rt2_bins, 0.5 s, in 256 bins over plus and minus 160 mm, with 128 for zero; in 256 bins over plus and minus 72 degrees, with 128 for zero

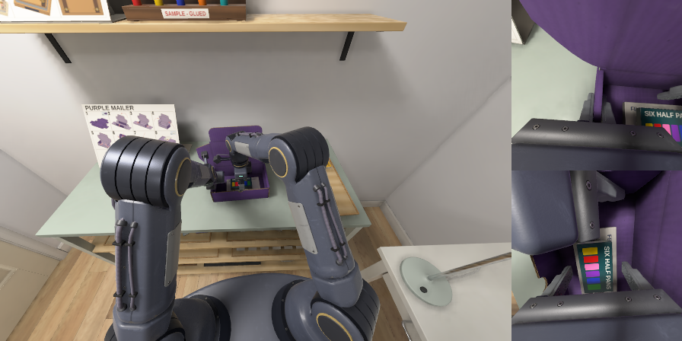R 534 -7 873, 0 0 -100, 100 -1 0, 89. L 570 114 867, 59 -2 -81, -3 -100 0, 9. Base. Camera 51 -10 1471, 67 -8 -74, -12 -99 0

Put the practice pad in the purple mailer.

0 128 124 175 128 128 128 48 128 128 128 128 128 128 240 128 128 128
